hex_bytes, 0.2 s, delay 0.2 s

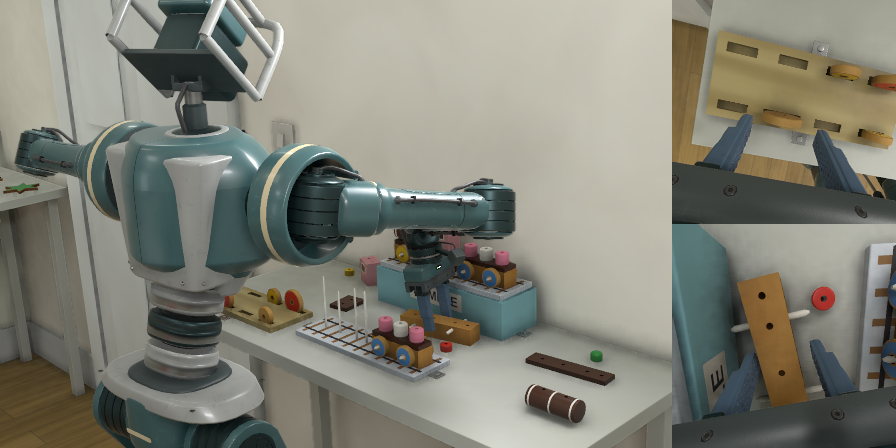R 158 726 1735, 14 98 -10, -60 0 -80, 54. L -289 672 1930, 20 96 17, 67 -1 -75, 64. Base. Camera 762, -2 29 96, 100 6 0

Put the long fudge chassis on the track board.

7FE7FE8007FF7FE80E9038008008008008008006A1800800800
